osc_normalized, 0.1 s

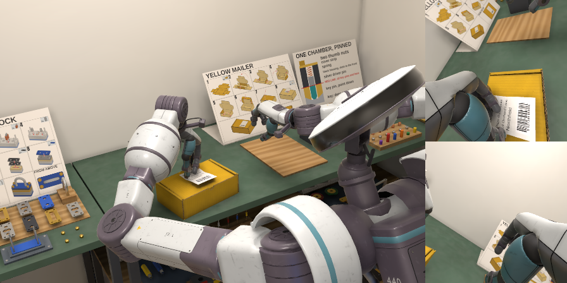R 811 -186 1069, 59 4 -81, 80 5 59, 24, tips 21 28 154, 22 88 155, 9 55 93. L 832 76 981, -19 19 -96, -68 68 27, 30, tips 21 -33 153, 30 -83 154, 6 -83 154. Base. Camera -561 690 1849, 80 -40 -45, -47 -88 -5

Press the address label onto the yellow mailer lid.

[0.000, 0.000, 0.000, 0.000, 0.000, 0.000, 0.60, 0.000, 0.000, 0.000, 0.000, 0.000, 0.000, 0.000, 0.000, 0.000, 0.000, 0.000, 0.038, 0.000, 0.000, 0.000, 0.40, 0.000, 0.000, 0.000, 0.000, 0.000, 0.000, 0.000, 0.000, 0.000, 0.000, 0.000, 0.000]
